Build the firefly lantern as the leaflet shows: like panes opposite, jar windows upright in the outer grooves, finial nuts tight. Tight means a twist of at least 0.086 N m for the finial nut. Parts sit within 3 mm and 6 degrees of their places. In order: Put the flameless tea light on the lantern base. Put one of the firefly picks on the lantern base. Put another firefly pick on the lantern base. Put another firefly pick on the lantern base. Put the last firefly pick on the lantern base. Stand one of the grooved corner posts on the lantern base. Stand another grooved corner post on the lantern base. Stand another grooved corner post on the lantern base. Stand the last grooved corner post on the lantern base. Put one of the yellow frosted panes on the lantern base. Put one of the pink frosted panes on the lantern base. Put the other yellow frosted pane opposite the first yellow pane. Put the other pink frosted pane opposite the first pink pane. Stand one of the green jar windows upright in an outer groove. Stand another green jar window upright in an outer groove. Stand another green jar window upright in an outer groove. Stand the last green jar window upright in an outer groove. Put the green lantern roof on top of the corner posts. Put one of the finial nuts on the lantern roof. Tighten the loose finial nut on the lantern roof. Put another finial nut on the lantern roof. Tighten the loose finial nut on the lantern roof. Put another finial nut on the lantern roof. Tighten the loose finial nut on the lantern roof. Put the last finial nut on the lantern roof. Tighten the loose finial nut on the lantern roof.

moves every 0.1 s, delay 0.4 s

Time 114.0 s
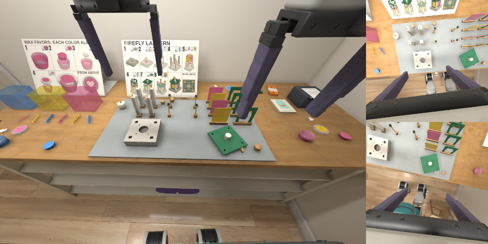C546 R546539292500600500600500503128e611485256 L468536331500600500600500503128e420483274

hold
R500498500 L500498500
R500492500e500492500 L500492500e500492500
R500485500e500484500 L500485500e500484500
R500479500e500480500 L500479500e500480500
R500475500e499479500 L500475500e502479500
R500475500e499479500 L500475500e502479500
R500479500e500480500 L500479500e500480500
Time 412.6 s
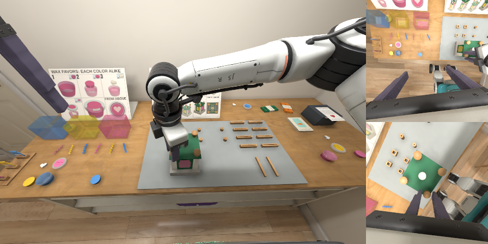C546 R492595302500600500552500415034e566515299 L426537290500600500598500521128e377495240

R501500500500448500500
R501500500500448500500
R500500500500451500500
R500501500500455499500
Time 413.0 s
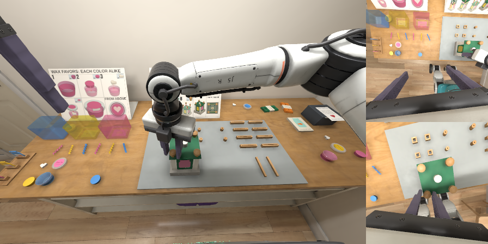C546 R492595302500600500598500478034e566519300 L426537290500600500598500521128e377495240

R500500500500463500500
R500500500500475500500
R501500500500486500500
R500500500
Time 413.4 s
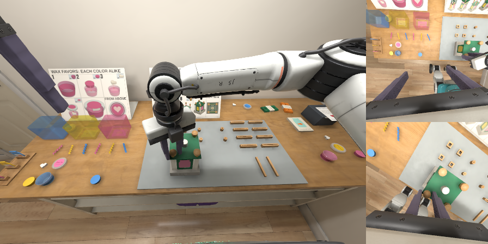C546 R492595302500600500585500552034e567522301 L426537290500600500598500521128e377495240

hold
hold
R500500500500500500482
hold
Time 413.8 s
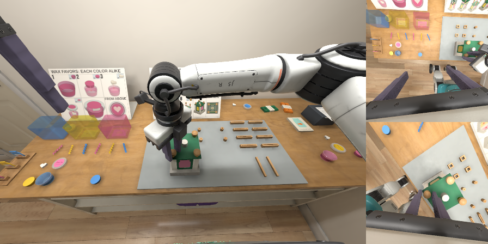C546 R492595302500600500563500578034e567524301 L426537290500600500598500521128e377495240

hold
hold
hold
hold
R500500500500507500500e499494499
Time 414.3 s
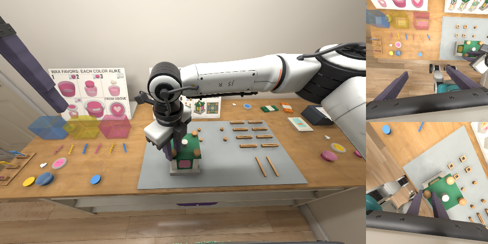C546 R492595302500600500563500578024e567524301 L426537290500600500598500521128e377495240

R500500500500520500500
R500500500501534500500
R499500500501546500500
R499500500500552500500
R500500500500553500500
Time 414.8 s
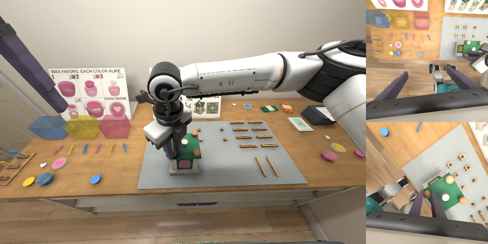C546 R492595302500600500570500572024e567522301 L426537290500600500598500521128e377495240

R500500500500553500500
R500500500500554500500
R500500500500554500500e497490498
R500500500500553500500
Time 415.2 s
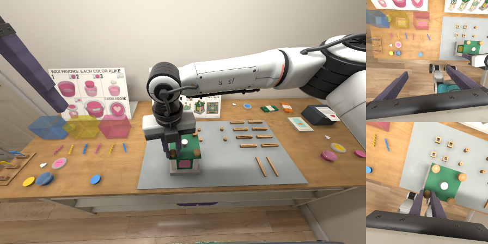C546 R492595302500600500600500509024e567520301 L426537290500600500598500521128e377495240

R500500500500553500500
R500500501500554500500
R500500501500554500500e497489497
R500500500500554500500
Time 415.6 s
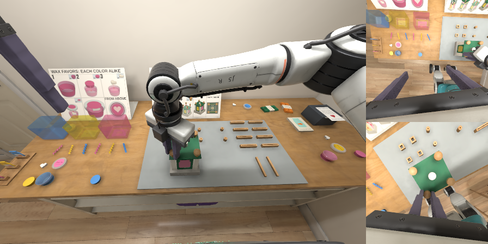C546 R492595302500600500574501433024e566517300 L426537290500600500598500521128e377495240

R500500500500554500500
R500500500500553500500
R501500500500553500500
R501500500500553500500
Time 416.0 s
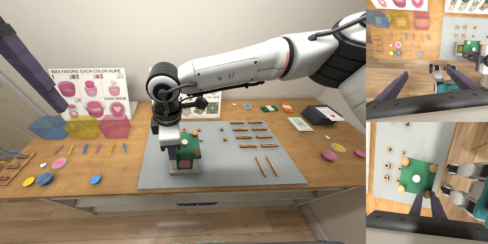C546 R492595303500600500500500400024e566514299 L426537290500600500598500521128e377495240

R501500500500554500500e496487495
R501500500500554500500
R500500500500554500500
R500501499500553500500
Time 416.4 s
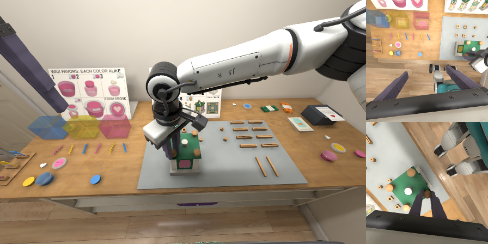C546 R492595303500600500427500432024e565510298 L426537290500600500598500521128e377495240

R500501499500553500500
R501501499500554500500e493485493
R500501499500551500500
R500501499500546500500
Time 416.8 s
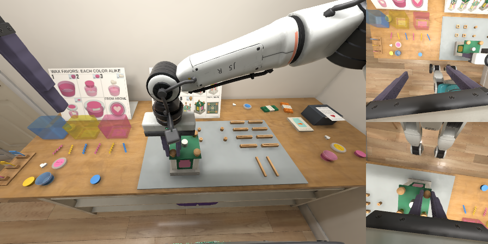C546 R492595303500600500400500508024e563504296 L426536290500600500598500521128e377495240

R500500500500537500500
R500500500500526500500
R500500500500515500500
hold
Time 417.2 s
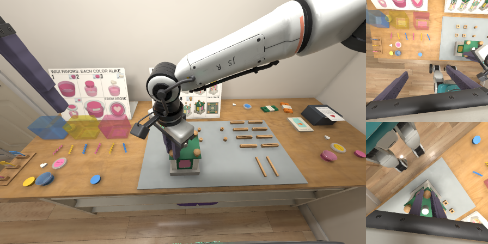C546 R492595303500600500436500577024e561498293 L426537290500600500598500521128e377495240

hold
R500500500500500500510
hold
hold
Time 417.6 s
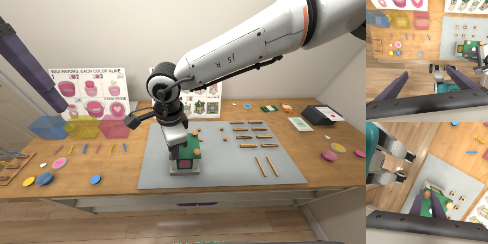C546 R492595303500600500466500594024e559495291 L426537290500600500598500521128e377495240

hold
R500500500500497500500
R500500500500486500500
R500500500500473499500
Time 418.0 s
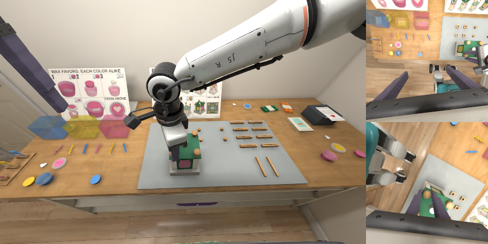C546 R492595303500600500466500594034e559495291 L426537290500600500598500521128e377495240

R500501501500460499500
R499500501500451500500
R500500501500448500500
R500500500500447500500
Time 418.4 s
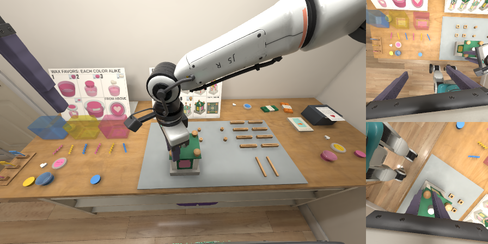C546 R492595302500600500452500588034e560496291 L426537290500600500598500521128e377495240

R499500500500446500500
R499500500500446500500
R499500500499447500500e503510504
R500501500499447500500
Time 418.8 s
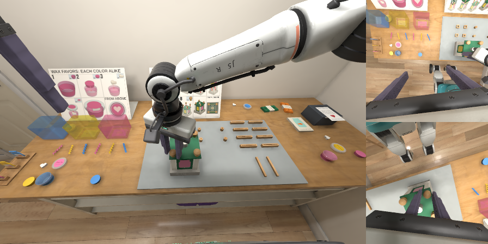C546 R492595303500600500405500532034e562501294 L426537290500600500598500521128e377495240

R499500499500446500500
R500500499500446500500
R500500500500447500500
R500500500500447500500
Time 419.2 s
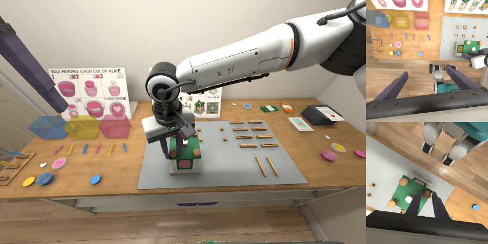C546 R492595303500600500412500452034e564507297 L426537290500600500598500521128e377495240

R500500499500446500500e501506502
R500500499500446500500
R500501499500447500500
R500501500500447500500
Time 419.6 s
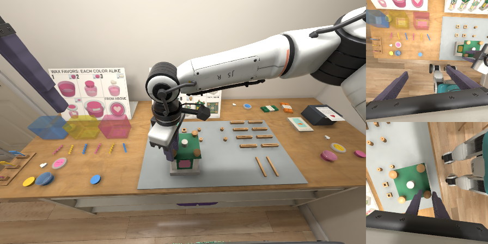C546 R492595303500600500476500403034e565512299 L426537290500600500598500521128e377495240

R500500500500446500500
R501500499500446499500
R500500500500447499500
R501500500499447499500e500505501
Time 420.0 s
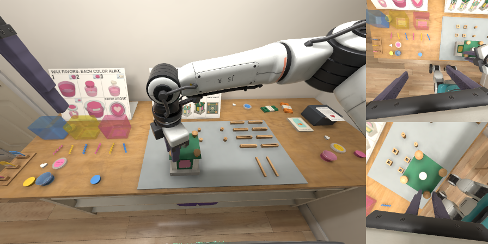C546 R492596302500600501556500417034e566516300 L426537290500600500598500521128e377495240

R501500500499446500500
R500500500500447500500
R500500500500451500500
R500500500500457500500
